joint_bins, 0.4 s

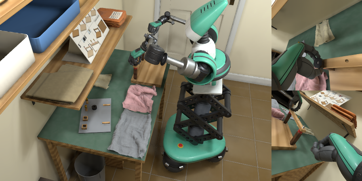R joints -5 66 26 91 128 -69 -70, 477 -417 163, 31 41 -86, 53 68 51, 0, tips 35 65 102, 20 42 64, 5 40 64, -10 38 59, -22 37 55. L joints 126 17 -112 107 74 -83 112, 503 3 175, 0 0 -100, -93 -38 -1, 29, tips 16 -23 124, 24 -68 125, 7 -67 126, -10 -41 57, -22 -41 51. Torso joints 198. Base. Camera 134 1469 1286, 18 -72 -67, -97 -25 0

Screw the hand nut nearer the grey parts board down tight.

128 128 128 128 128 128 128 0 128 128 128 128 128 128 128 128 128 128 128 128 128 128 128 127 151 128 145 111 162 78 38 128 128 128 128 128 128 128 128 128 127 127 127 128 128 128 128 128 128 128
